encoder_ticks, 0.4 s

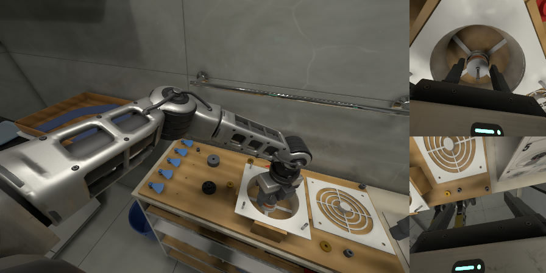R joints 117 77 -123 116 -87 82 -143, 369 -354 970, 0 0 -100, 0 -100 0, 110. L joints 86 -4 -111 71 -87 69 -69, 433 -73 852, 0 0 -100, 59 -81 0, 56. Torso joints 435. Base. Camera 120 30 1318, 73 27 -63, 35 -94 0
3382,2927,654,3367,1054,2983,419,110,3028,2002,786,2856,1058,2837,1266,56,435,0,0,2048

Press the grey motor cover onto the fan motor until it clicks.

3382,2927,654,3367,1054,2983,420,110,3045,2011,796,2872,1066,2849,1269,56,435,0,0,2048
